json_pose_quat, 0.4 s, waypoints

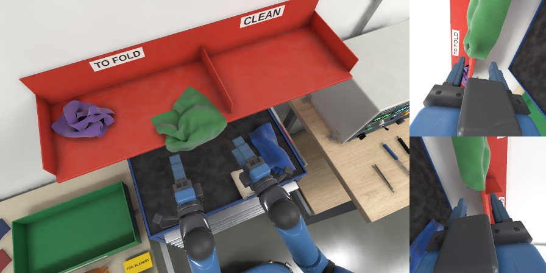R 633 -31 319, 99 11 -10, 10 1 99, 56. L 650 156 319, 100 -7 -6, -6 0 -100, 56. Base. Camera 390 156 991, 42 -14 -90, -37 -93 -2
{"right": {"position": [0.633, -0.031, 0.319], "rotation": [0.448, 0.495, 0.553, 0.499], "gripper": 0.056}, "left": {"position": [0.650, 0.156, 0.319], "rotation": [0.468, -0.498, 0.532, -0.500], "gripper": 0.056}, "base": [0.000, 0.000, 0.000]}

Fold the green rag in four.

{"right": {"position": [0.637, -0.031, 0.309], "rotation": [0.475, 0.432, 0.535, 0.550], "gripper": 0.051}, "left": {"position": [0.651, 0.159, 0.312], "rotation": [0.499, -0.474, 0.477, -0.546], "gripper": 0.051}}
